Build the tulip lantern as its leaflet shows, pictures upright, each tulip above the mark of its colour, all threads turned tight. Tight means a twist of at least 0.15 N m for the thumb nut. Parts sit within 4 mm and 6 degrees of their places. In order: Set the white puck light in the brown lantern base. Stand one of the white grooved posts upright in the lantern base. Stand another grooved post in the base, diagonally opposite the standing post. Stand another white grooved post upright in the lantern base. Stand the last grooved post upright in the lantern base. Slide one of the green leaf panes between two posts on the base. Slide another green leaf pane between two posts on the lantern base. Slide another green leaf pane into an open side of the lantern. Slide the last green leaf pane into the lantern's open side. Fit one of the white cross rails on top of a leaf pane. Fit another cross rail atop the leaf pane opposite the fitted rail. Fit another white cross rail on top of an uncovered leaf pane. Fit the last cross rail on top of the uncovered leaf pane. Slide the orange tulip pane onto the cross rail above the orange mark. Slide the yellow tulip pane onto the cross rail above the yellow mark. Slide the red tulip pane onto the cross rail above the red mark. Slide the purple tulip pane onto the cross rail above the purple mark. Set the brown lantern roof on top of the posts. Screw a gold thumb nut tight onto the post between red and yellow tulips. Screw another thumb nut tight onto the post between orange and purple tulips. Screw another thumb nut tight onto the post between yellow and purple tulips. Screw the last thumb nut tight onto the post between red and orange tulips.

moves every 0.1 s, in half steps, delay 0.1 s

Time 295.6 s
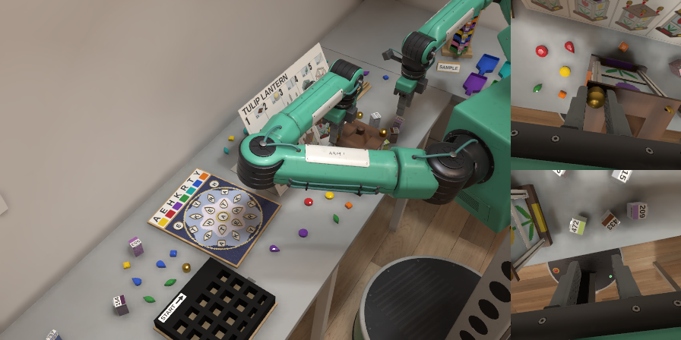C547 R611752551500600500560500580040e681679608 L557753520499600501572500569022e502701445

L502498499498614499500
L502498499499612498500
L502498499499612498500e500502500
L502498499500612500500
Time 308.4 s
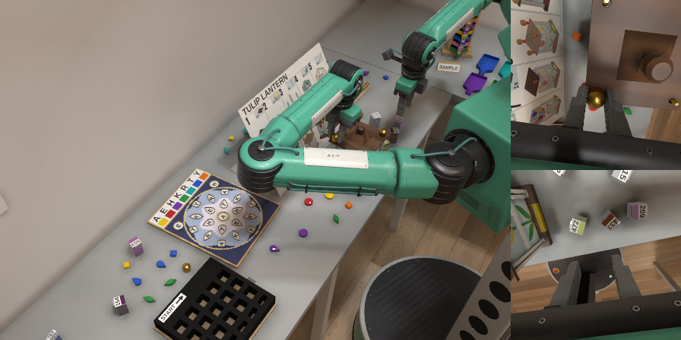C547 R611752551500600500560500580040e680679608 L557754520500600501559501419022e502703445

L502500499498612499500
L502500499500612500500e499502502
L502500499498612499500
L502498499498614499500
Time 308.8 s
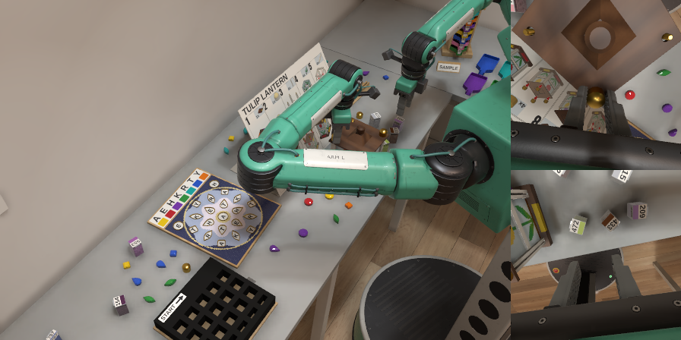C547 R611752551500600500560500580040e680679608 L557754520501600501478501402022e502704445

L502498499498612499500
L502498499498612499500e498504501
L502500499498612499500
L502500499498612499500
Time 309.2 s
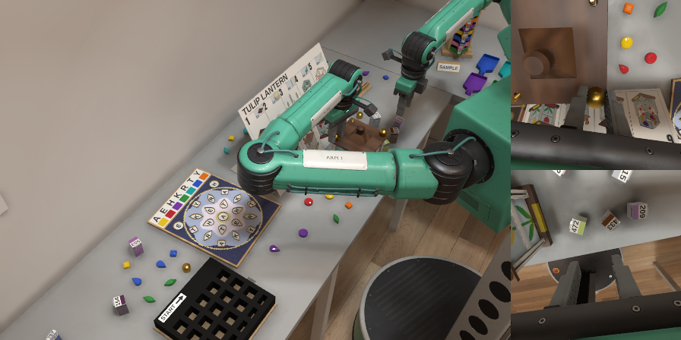C547 R611752551500600500560500580040e680679608 L557754520501600500412501452022e502705445

L502500499500610500500e501502504
L502498499500598500500
L502498499500576500510
L502498499500514500509
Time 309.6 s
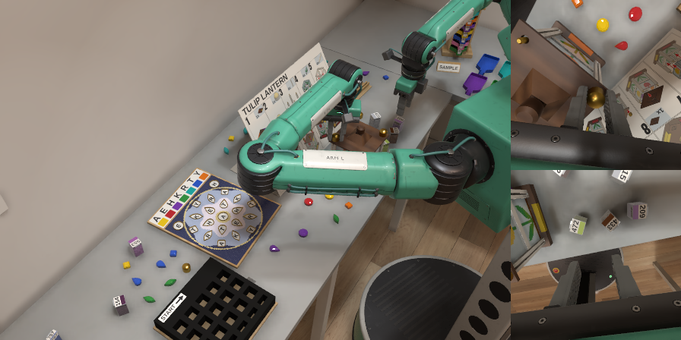C547 R611752551500600500560500580040e680679608 L557754520500600500404500526026e502706445

L502498499500452500500
L502498499499414502500e499496502
L502498499499396502500
L504498501500392500500e500492500
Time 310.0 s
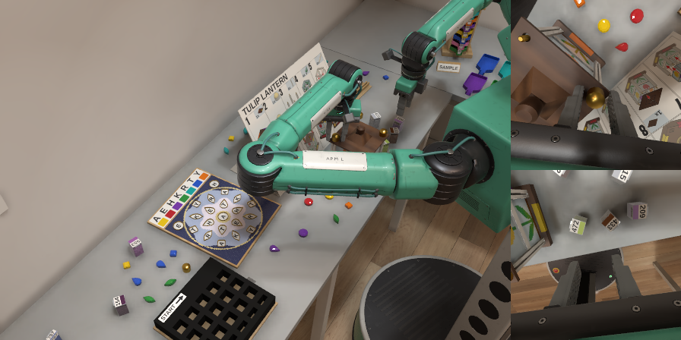C547 R611752551500600500560500580040e680679608 L557754520500600500401500488031e502705445

L502498501500392500500
L502498499500392500500
L502498499499392502500
L502498499499392502500e499492502
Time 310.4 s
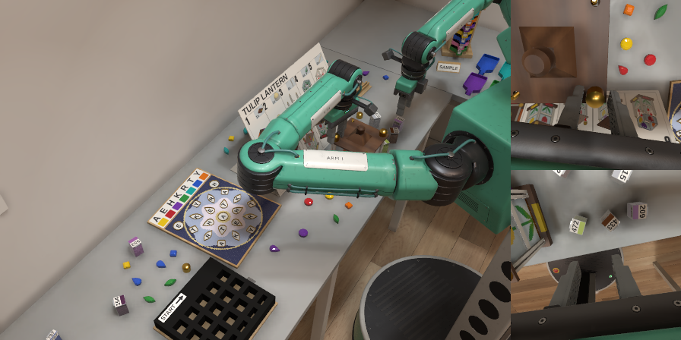C547 R611752551500600500560500580040e681679608 L557754520501600500433501426031e502705445

L502498501500392500500
L502498501502392501500
L502500499499392502500
L502498499499392502500e501494504
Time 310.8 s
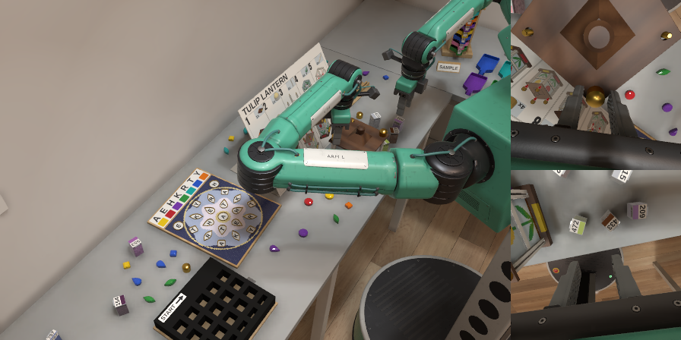C547 R611752551500600500560500580040e680679608 L557754520501600500519500402031e502704445

L502498501502392501500
L502498499502392501500
L502498499499392502500e501490504
L502498499499392502500
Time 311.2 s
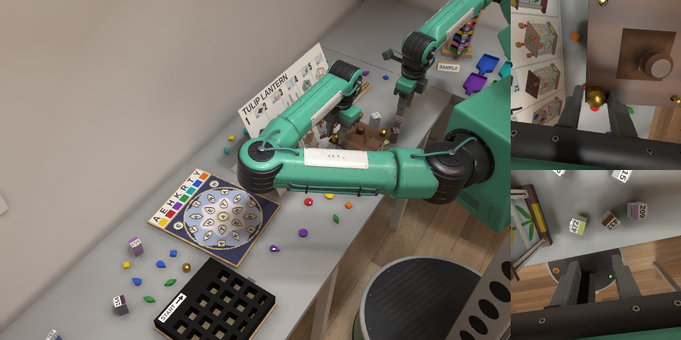C547 R611752551500600500560500580040e680679608 L557754520501600501584500446031e502702445

L504498501500392500500
L502498499500392500500
L502498499499392502500e501492504
L502498499499392502500
